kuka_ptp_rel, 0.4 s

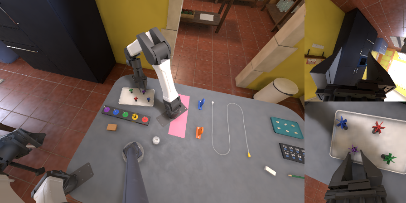R joints 4 31 100 76 80 19, 292 -240 22, -45 14 -88, 30 96 0, 29. L joints -34 -50 152 30 47 -22, 283 325 111, 83 -26 -50, 21 97 -15, 75. Camera -105 -38 629, 42 -29 -86, -57 -82 0

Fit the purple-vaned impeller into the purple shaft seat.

R: PTP_REL {A1 0.00, A2 -0.26, A3 0.73, A4 -0.51, A5 -0.26, A6 0.02}
R: GRIP(25.2)
